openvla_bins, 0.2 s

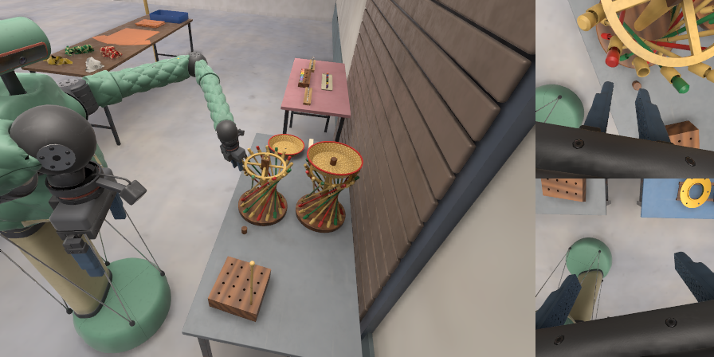R -282 108 494, -6 75 66, 8 66 -75, 110. L -135 -54 1263, 12 64 76, 77 42 -48, 28. Base. Camera 1868, 5 -75 -66

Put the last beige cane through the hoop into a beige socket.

129 129 128 128 128 128 255 132 148 95 120 120 130 64 128 128 128
